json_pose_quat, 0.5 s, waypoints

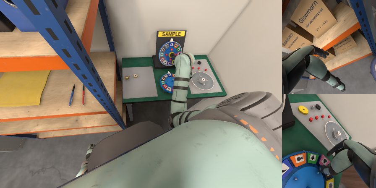R 324 -457 352, 5 13 -99, -33 -93 -13, 20, tips 13 17 104, 13 62 105, 6 37 61. L 177 244 81, 0 0 -100, -100 0 0, 81, tips 13 10 103, 18 -89 104, 3 -90 105. Base. Camera 101 -29 903, 39 -22 -89, -42 -91 4
{"right": {"position": [0.324, -0.457, 0.352], "rotation": [0.066, -0.983, 0.168, -0.013], "gripper": 0.020, "thumb": [0.013, 0.017, 0.104], "index": [0.013, 0.062, 0.105], "middle": [0.006, 0.037, 0.061]}, "left": {"position": [0.177, 0.244, 0.081], "rotation": [0.002, 0.707, -0.707, -0.002], "gripper": 0.081, "thumb": [0.013, 0.010, 0.103], "index": [0.018, -0.089, 0.104], "middle": [0.003, -0.090, 0.105]}, "base": [0.000, 0.000, 0.000]}

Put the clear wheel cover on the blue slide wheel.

{"right": {"position": [0.329, -0.442, 0.358], "rotation": [0.178, -0.969, 0.165, -0.031], "gripper": 0.019, "thumb": [0.013, 0.018, 0.104], "middle": [0.005, 0.036, 0.062]}, "left": {"rotation": [0.000, 0.707, -0.707, -0.001], "middle": [0.003, -0.089, 0.105]}}
